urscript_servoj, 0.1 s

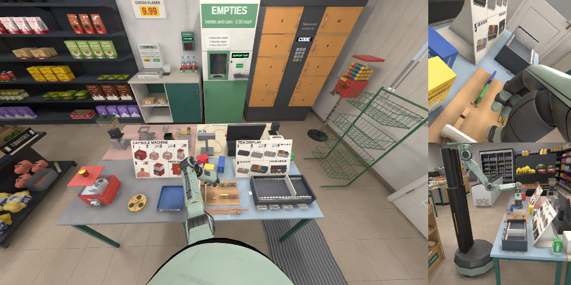R joints -22 26 67 -37 -101 100, 633 87 108, 2 0 -100, 13 -99 1, 24, tips 20 35 148, 31 78 150, 8 78 150, -13 48 79. Torso joints 746. Base. Head 6 43. Camera 112 8 975, 73 7 -68, 10 -100 0
servoj([-0.3827, 0.4517, 1.1752, -0.6439, -1.7557, 1.7526])
rq_move(202)
set_thumb([0.020, 0.035, 0.148])
set_index([0.031, 0.078, 0.150])
set_middle([0.008, 0.078, 0.150])
set_ring([-0.013, 0.048, 0.079])
set_torso([0.746])
set_base([0.000, 0.000, 0.0000])
set_head([0.0986, 0.7521])

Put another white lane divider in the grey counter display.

servoj([-0.4282, 0.4623, 1.1173, -0.6228, -1.7517, 1.8139])
rq_move(203)
set_ring([-0.013, 0.048, 0.080])
set_base([0.000, 0.000, 0.0004])
set_head([0.0993, 0.7543])
